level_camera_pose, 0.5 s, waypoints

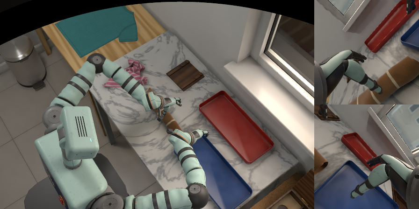R 119 1587 738, 7 100 5, 82 -8 57, 81, tips 13 -10 103, 18 90 104, 4 90 105. L 6 1588 905, 7 100 5, -82 8 -56, 81, tips 13 10 103, 18 -89 104, 4 -90 105. Base. Camera 1694, -3 86 51, 100 4 0
R530897435507600505582492557081t500500500i500500500m500500500 L502897476507600505418508444081t500500500i500500500m500500500 B500500500

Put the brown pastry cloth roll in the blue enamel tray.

R501902464500600499582500557081 L474902504500600500418500443081i500499500m500500499
